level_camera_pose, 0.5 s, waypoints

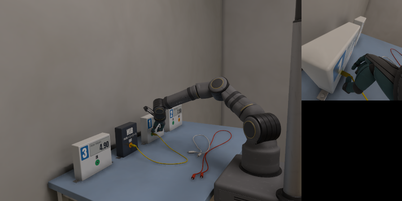R 8 430 1319, -44 88 17, 63 16 76, 14, tips 14 21 90, 14 58 92, 6 37 62. Base. Camera 489, -1 18 98, 100 5 0
R502608580456588517563516576014t500500500i500500500m500500500 B500500500

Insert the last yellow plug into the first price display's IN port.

R507603576445579527556511582014i500501500
